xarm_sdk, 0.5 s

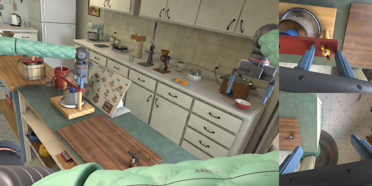R 740 -572 515, 0 0 -100, 0 -100 0, 110. L 837 343 227, 0 0 -100, -40 -91 0, 46. Base. Camera -30 -499 749, 83 38 -41, 48 -87 15
right.set_servo_cartesian([739.7, -572.5, 515.0, 179.8, 0.0, 0.0])
right.set_gripper_position(850)
left.set_servo_cartesian([837.3, 343.2, 226.9, -180.0, 0.3, -23.8])
left.set_gripper_position(354)
base.move(0.0, 0.0, 0.0)

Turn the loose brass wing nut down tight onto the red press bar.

right.set_servo_cartesian([740.5, -573.0, 514.2, 179.9, 0.1, 0.0])
left.set_servo_cartesian([838.3, 342.8, 226.0, -180.0, 0.3, -23.9])
left.set_gripper_position(59)
base.move(-0.2, 0.1, 0.0)
